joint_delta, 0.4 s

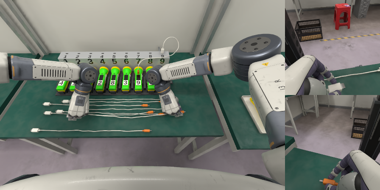R joints 87 16 -123 85 112 -99 -104, 415 -185 46, 4 -58 -82, -100 -2 -3, 1, tips 14 35 124, 16 58 126, 6 44 65, -9 40 58, -21 40 53. L joints 93 42 -125 99 106 -97 -106, 384 328 67, -2 55 -84, 99 15 8, 5, tips 15 -31 124, 16 -59 125, 6 -44 66, -10 -40 59, -21 -40 53. Torso joints 705. Base. Head 0 55. Camera 122 0 606, 57 0 -82, 0 -100 0

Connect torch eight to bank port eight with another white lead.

R598604545594537528536499t501509497i501492497m500501498r499501499l500501499 L594533584530592532569495t501493498i501506498m500499497r500498497l500499498
